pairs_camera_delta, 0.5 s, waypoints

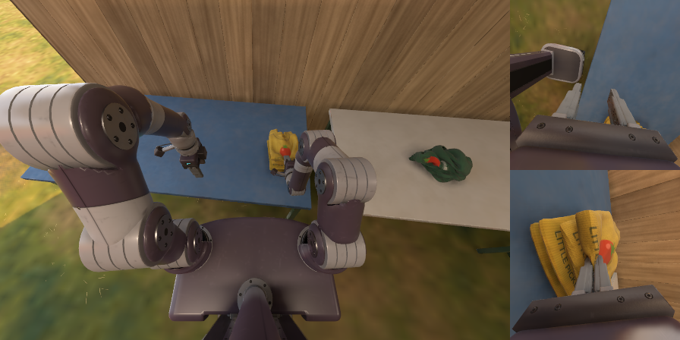R 166 -59 899, -4 -60 80, 1 -80 -60, 7. L -210 -8 647, 0 50 87, -3 -87 50, 50. Base. Head 0 60. Camera 837, 0 -50 -87

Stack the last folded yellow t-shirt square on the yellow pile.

R: position x=+1 y=-1 z=-2 grip=+15 | L: position x=+0 y=+0 z=+0 | base forward=+0 left=+0 turn_left=+0.0
